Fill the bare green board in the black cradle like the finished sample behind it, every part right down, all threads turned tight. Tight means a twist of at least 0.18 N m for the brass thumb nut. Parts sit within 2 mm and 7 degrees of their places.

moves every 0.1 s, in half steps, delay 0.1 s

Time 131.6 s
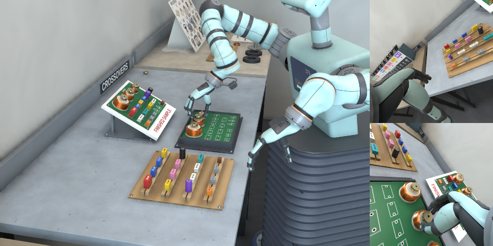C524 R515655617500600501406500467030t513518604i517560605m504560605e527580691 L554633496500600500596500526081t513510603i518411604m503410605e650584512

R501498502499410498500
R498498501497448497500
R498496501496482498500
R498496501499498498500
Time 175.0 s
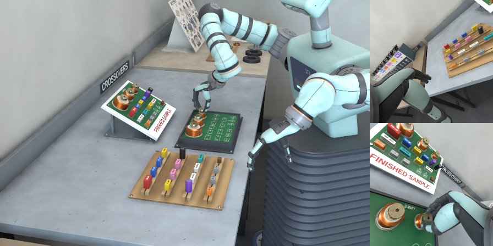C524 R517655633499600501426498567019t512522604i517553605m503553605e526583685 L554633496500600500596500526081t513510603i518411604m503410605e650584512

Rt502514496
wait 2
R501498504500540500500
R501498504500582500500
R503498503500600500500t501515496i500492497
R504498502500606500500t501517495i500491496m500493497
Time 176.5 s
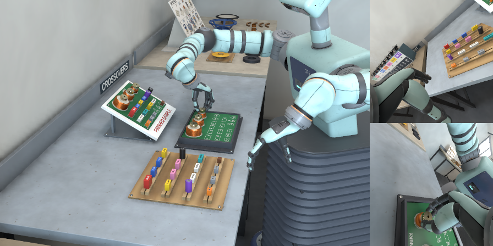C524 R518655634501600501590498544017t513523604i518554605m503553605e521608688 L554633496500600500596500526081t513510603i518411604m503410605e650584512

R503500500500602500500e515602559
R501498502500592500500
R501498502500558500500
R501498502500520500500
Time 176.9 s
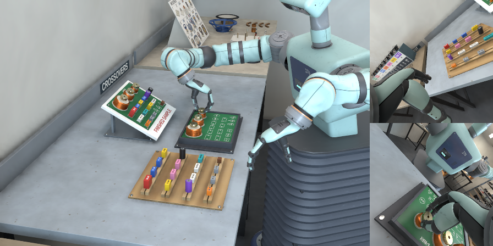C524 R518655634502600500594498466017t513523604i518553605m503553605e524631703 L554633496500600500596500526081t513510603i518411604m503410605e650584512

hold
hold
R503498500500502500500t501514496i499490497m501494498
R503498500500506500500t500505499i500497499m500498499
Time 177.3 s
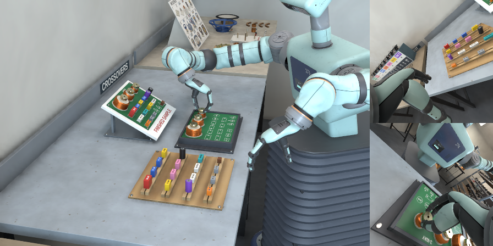C524 R518655634502600500592498462017t513523604i518553605m503553605e524631703 L554633496500600500596500526081t513510603i518411604m503410605e650584512

Rt500499500i500501500m500501500
R501498502t500499500i500502500m500501500
Rt500499500i500502500m500502500
R501498502498494501500t500498500i500502500m500503500
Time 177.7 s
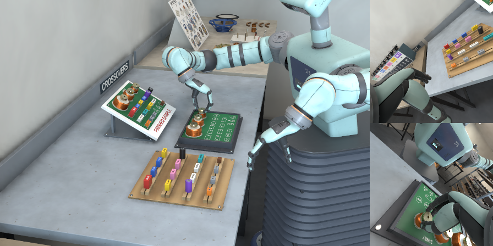C524 R518655634502600500591498459021t512521605i519555605m503554606e524632703 L554633496500600500596500526081t513510603i518411604m503410605e650584512

R501498502498460501500t500496500i500505500m500507500
R503498503501422502500t500496500m500506500
R503496503501402502500t500498500m500504500
R503496503500394500500t501500500i499501500
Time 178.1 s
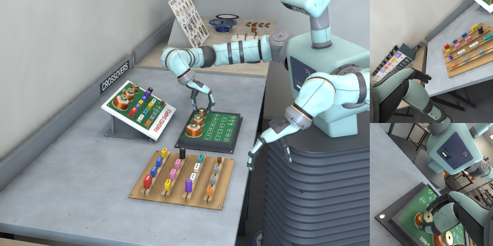C524 R518656634501600500599499489029t512518605i519559605m503559606e522624699 L554633496500600500596500526081t513510603i518411604m503410605e650584512

R501496502500392500500
R501496504498392501500t500501500
R501496504498392501500t500501500
R501496504500392500500e516436454
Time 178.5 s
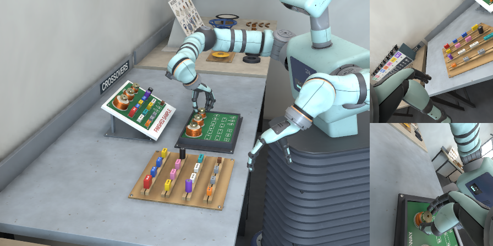C524 R518655634500600501577499564030t513518605i518560605m503561606e521602685 L554633496500600500596500526081t513510603i518411604m503410605e650584512

R501496504500392500500
R503498503500392500500
R501498502500392500500
R501496502500392500500
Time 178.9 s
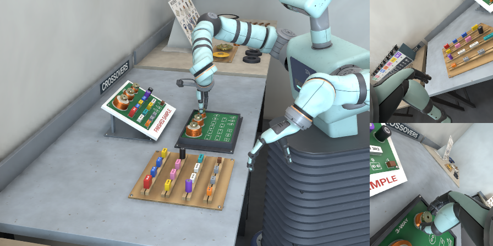C524 R518655634500600501495499600029t513518605i518560605m503561606e526587678 L554633496500600500596500526081t513510603i518411604m503410605e650584512

R500496503499392498500e507472529
R500498503499392498500
R501498502500394500500
R501496502498394501500
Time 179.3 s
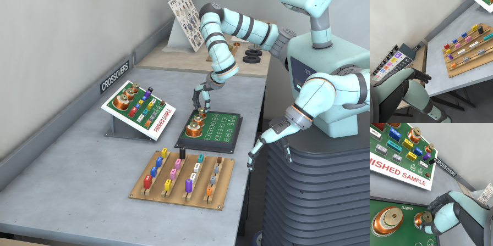C524 R518655634500600501423499563029t513518605i518560605m503561606e527580687 L554633496500600500596500526081t513510603i518411604m503410605e650584512

R501496502499394498500e500506585
R501498502499394498500
R501498502499392498500
R501498502499394498500
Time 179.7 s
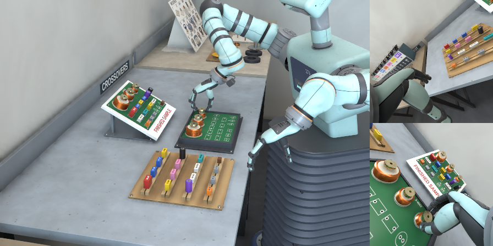C524 R518655634500600501400500497029t513518605i518560605m503561606e528581702 L554633496500600500596500526081t513510603i518411604m503410605e650584512

R501498502499394498500
R500498503499394498500
R500498503499398498500
R500496503497410497500
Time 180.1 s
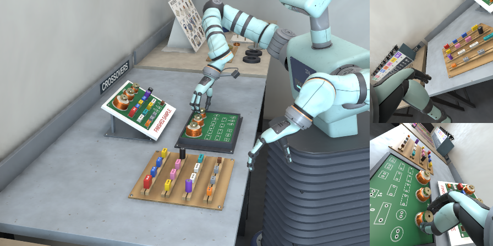C524 R518655634500600501434501424029t513518605i518560605m503561606e532586721 L554633496500600500596500526081t513510603i518411604m503410605e650584512

R497494500496446498500e505494506
hold
hold
hold
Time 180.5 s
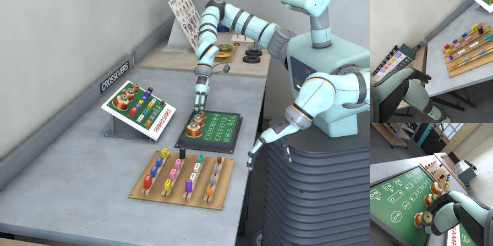C524 R518655633500600500472500404029t513518605i518560605m503561606e534585724 L554633496500600500596500526081t513510603i518411604m503410605e650584512

R501498502500504500500t500503500i500497500m501496500
R500498500500506500500t500506500i500495500m501494500
Ri500495500
R500498500t500501500i500494500m500494500
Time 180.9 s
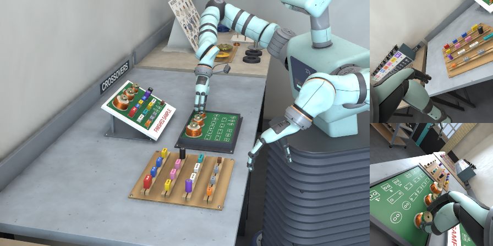C524 R518655633500600500470500405024t513520605i518557605m504557606e534585724 L554633496500600500596500526081t513510603i518411604m503410605e650584512

Ri500494500m500494500
R500498500i500499500m500494500
R500498500t500506499i500497499m500499499
Rt501514497i500493498m500498498
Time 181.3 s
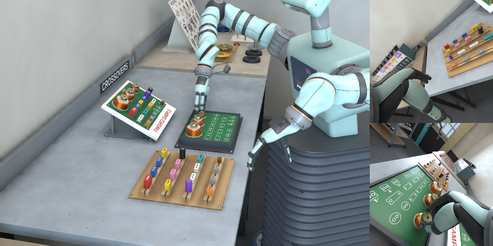C524 R518655633500600500470500405021t513519605i518553606m504552606e534585724 L554633496500600500596500526081t513510603i518411604m503410605e650584512

Rt501521494i500489496m500496497
R501498502500504500500t501523493i499488496m500495498
R501498502502528499500i499487496m500494498
R501498502502556499500
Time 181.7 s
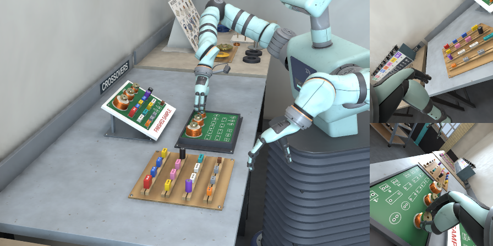C524 R518655633500600500468500405018t513521605i518552605m504552605e534585723 L554633496500600500596500526081t513510603i518411604m503410605e650584512

R501498502500580500500t502518495i499489496m500495498
R500498500498598501500t503516495i499490496
R498498501500608503500t504518495i499489496
R500496503501610502500t504520494i499489496m501494498
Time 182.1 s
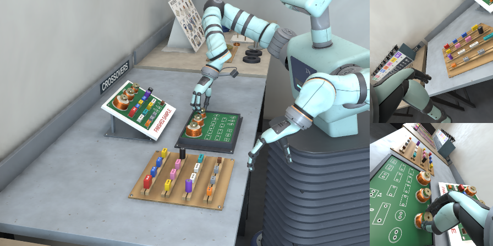C524 R518655633501600500422501437018t511521605i518552605m503552605e531584717 L554633496500600500596500526081t513510603i518411604m503410605e650584511

R501496502500608500500t504522493i499488496
R501498502500608500500
R501496502501608502500
R503496503503610500500
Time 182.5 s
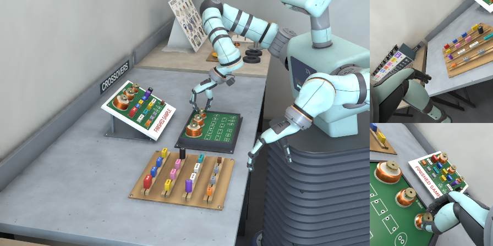C524 R517655633501600499401501514018t512521605i518551605m504552605e527580697 L554633496500600500596500526081t513510603i518411604m503410605e650584512

R503498503502608499500
R503498503500608500500
R504496502500608500500
R504498502502608499500
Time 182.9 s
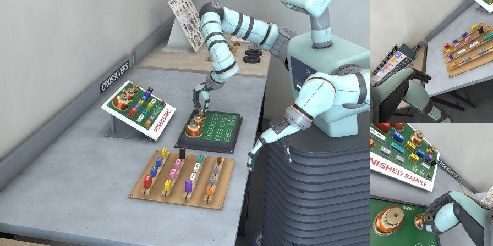C524 R517655634499600500451500587018t511522604i518552605m504553606e527584680 L554633496500600500596500526081t513510603i518411604m503410605e650584512

R503498500500608497500
R503498500499610498500t505520494i499487495m500492496e485550498
R503498500499610498500
R503498500499608498500
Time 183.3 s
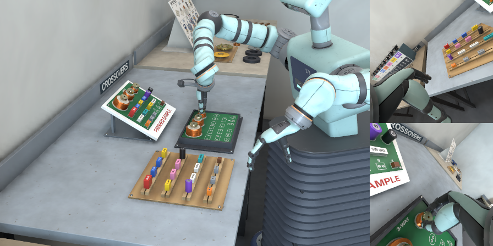C524 R518655634499600500521500598017t512523604i518553606m504553606e525590678 L554633496500600500596500526081t513510603i518411604m503410605e650584512

R503496500499608498500e482574540
R503498500499608498500
R503498500497608500500
R502496499497608500500
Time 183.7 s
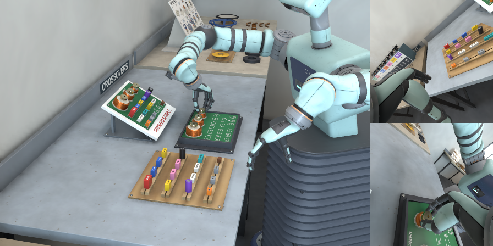C524 R518655634500600501586500552017t515524604i518554606m503553605e521606687 L554633496500600500596500526081t513510603i518411604m503410605e650584512

R502498499499608498500t501518494i498484494e509600564
R502498499499606498500
R500496500499592498500
R500496500499570498500t499519494m500494498
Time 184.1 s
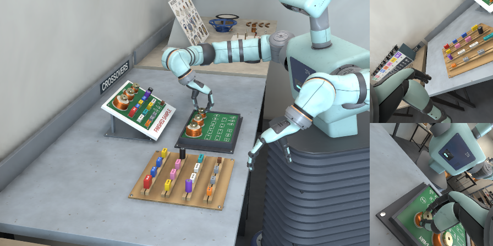C524 R518655633499600501596501474017t516523605i517554606m503551605e522626701 L554633496500600500596500526081t513510603i518411604m503410605e650584512

R500496500497540500500
hold
Rt498519494m501494498
hold
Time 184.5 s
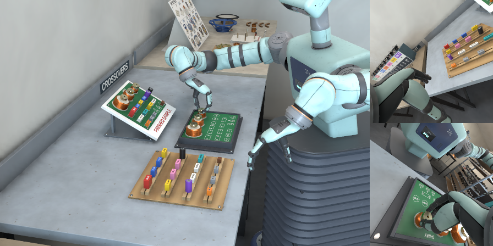C524 R518655633500600500582500443017t515523605i517554606m503551605e525634707 L554633496500600500596500526081t513510603i518411604m503410605e650584512

Rt498514496i500488496m501496498
R500496500500502500500t500505499i500496499m500498499
R500498500500504500500t500499500i500501500m499500500
Rm499501500
R501496502t500498500i499502500m500502500
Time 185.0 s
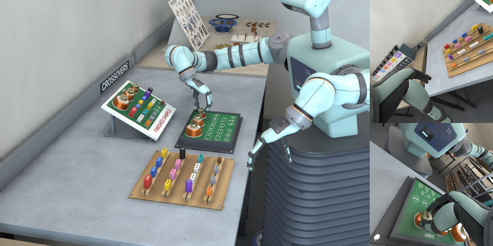C524 R518655633500600500581500441019t515522605i517555606m503552605e525634707 L554633496500600500596500526081t513510603i518411604m503410605e650584512

Rt500498500i499502500m500503500
R503498503500494500500t500495500i500506500m500507500
R504498502500460500500t498496500
R504498502500422500500t498499500i501503500m501505500
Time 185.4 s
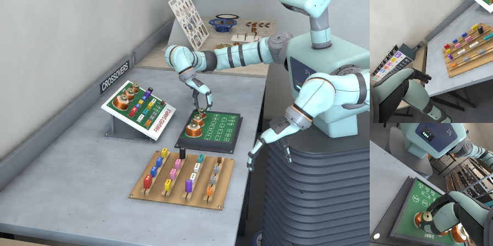C524 R518655633500600500584500446027t515518605i517559606m502557605e525634707 L554633496500600500596500526081t513510603i518411604m503410605e650584512

R504496502500402500500
R504496502500394500500
R503496503498392501500t499501500
R502496506498392501500
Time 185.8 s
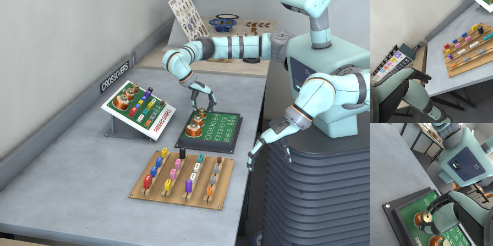C524 R518655633500600500596500528030t513518605i517561606m503560606e521612692 L554633496500600500596500526081t513510603i518411604m503410605e650584512

R502496506500392500500
R502496506500392500500
R501496504500392500500e517436456
R501498504500390500500
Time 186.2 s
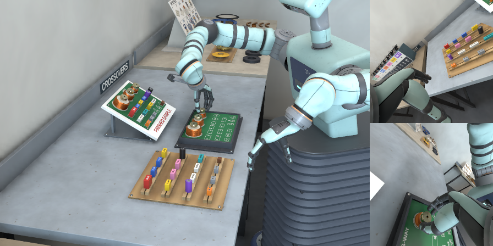C524 R518655634500600500554500584030t513518605i517561606m503560606e522598682 L554633496500600500596500526081t513510603i518411604m503410605e650584512

R501498504500390500500
R500496503500392500500
R500496503500394500500e511464512
R500498503500394500500
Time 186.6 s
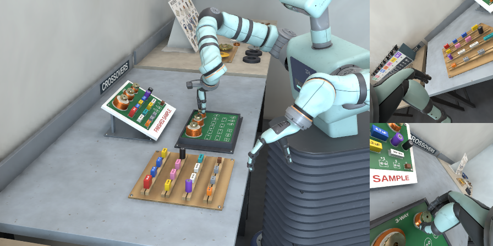C524 R518655634500600500474500597030t513518605i517561606m503560606e526586679 L554633496500600500596500526081t513510603i518411604m503410605e650584512

R500498503499394498500
R501498502499392498500
R500496500500392500500e501492568
R500496500500394500500
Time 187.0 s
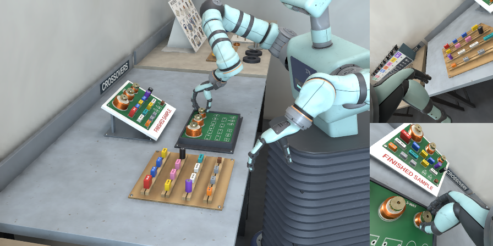C524 R518655634500600500412500547030t513518605i517561606m503560606e528580687 L554633496500600500596500526081t513510603i518411604m503410605e650584512

R501498502499394498500
R501496502497394500500
R503498503497394500500
R503498503499394498500
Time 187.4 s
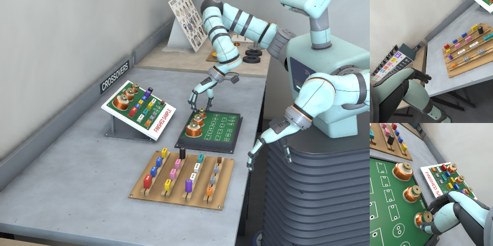C524 R518655634500600501409500458030t513518605i517561606m503560606e530582712 L554633496500600500597500526081t513510603i518411604m503410605e650585512

R500498503499398498500
R498496501499410498500
R498496501497448500500
R497496500497482500500
